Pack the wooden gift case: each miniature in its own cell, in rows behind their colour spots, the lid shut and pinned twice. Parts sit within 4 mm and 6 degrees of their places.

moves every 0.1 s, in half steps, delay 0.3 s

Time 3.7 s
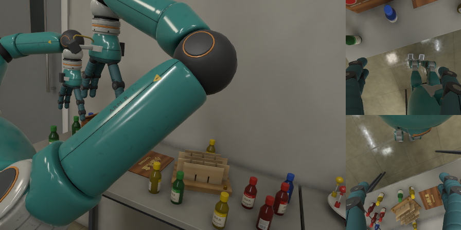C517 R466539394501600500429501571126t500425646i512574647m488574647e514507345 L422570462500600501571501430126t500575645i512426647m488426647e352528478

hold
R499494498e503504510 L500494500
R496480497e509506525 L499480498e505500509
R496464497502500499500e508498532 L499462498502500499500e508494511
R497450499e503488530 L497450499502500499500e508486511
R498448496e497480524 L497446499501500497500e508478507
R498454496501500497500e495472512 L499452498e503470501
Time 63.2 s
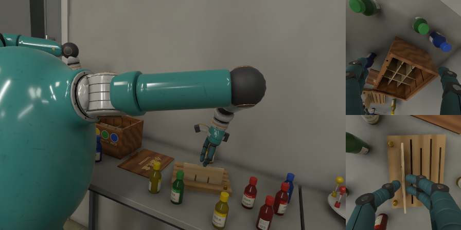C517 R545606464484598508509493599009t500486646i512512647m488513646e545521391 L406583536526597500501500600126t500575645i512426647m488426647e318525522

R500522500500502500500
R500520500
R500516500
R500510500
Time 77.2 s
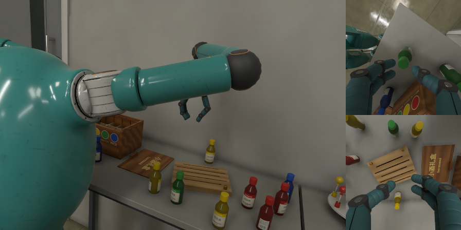C517 R528567472500600500409500542028t500477645i512522646m488522647e544512400 L383598509501599490492510599028t500523645i512478647m488478647e309526516

L500522500t500496499i500504499m500504499
L500520500t500498500i500503500m500503500
L500512500t500496499i500504499m500504499
Lt500501501i500500501m500500501
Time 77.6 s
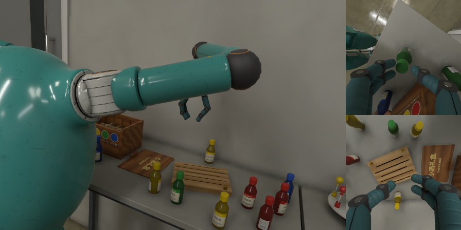C517 R528567472500600500409500542028t500477645i512522646m488522647e544512400 L383605509501599489492511599024t500521645i512480647m488480647e311529517

Lt500500501i500499500m500499500
L500500500t500498501i500503500m500503500
Lt500495500i500505500m500505500
Lt500495500
Lt500495500i500505500m500505500
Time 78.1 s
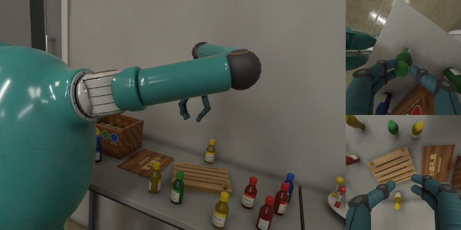C517 R528567472500600500409500542028t500477645i512522646m488522647e544512400 L383606509501599490492511599022t500520645i512481647m488481647e311530517

Lt500499500i500501500m500501500
Lt500494497i500505498m500505498
Lt500488494i500509496m500510496
Lt500484492i500512494m500513494
L500496500t500485493i500512495
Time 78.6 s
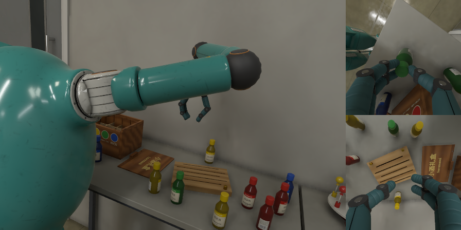C517 R528567472500600500409500542028t500477645i512522646m488522647e544512400 L383606509501599490492511599014t500516646i512485647m488485647e311530517

L500480500m500513495
L500456500
L500428500
L501404502
